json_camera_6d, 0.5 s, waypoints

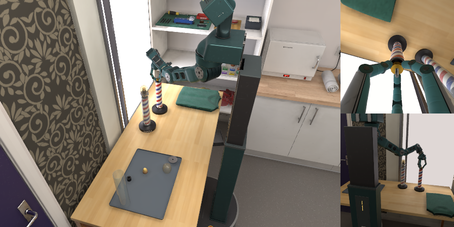R -90 -264 1834, 1 77 64, -46 57 -68, 26, tips 0 -22 153, 18 10 153, -19 11 152. Base. Camera 1271, -1 -77 -64
{"arm": {"position": [-0.090, -0.264, 1.834], "rotation": [0.885, 0.291, -0.363, -0.465, 0.572, -0.676], "gripper": 0.026, "thumb": [0.000, -0.022, 0.153], "index": [0.018, 0.010, 0.153], "middle": [-0.019, 0.011, 0.152]}, "base": [0.000, 0.000, 0.000]}

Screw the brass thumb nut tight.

{"arm": {"position": [-0.090, -0.263, 1.834], "rotation": [0.630, 0.491, -0.602, -0.777, 0.409, -0.479], "gripper": 0.009, "thumb": [0.000, -0.018, 0.151], "index": [0.013, 0.007, 0.150], "middle": [-0.015, 0.008, 0.150]}, "base": [0.000, 0.000, 0.000]}
